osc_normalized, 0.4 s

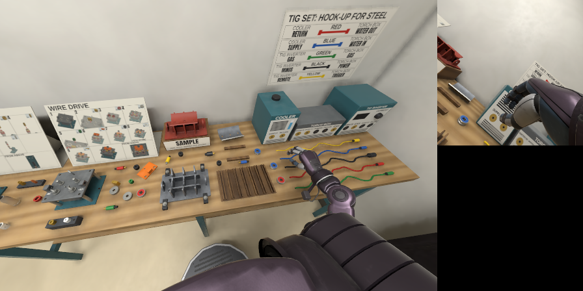R 348 -415 160, 72 -4 -69, 69 -4 72, 16, tips 12 25 105, 20 54 105, 5 54 105, -8 34 55, -18 32 50. Base. Head -19 50. Camera 123 -28 638, 61 -21 -77, -33 -94 0

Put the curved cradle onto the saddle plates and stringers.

[-0.003, 0.001, 0.001, 0.000, 0.000, 0.000, 0.45, 0.000, -0.031, 0.006, -0.001, 0.034, 0.012, 0.000, 0.013, 0.006, 0.000, -0.007, 0.006, 0.000, 0.000, 0.000, 0.000, 0.000, 0.000, 0.000, 0.000]
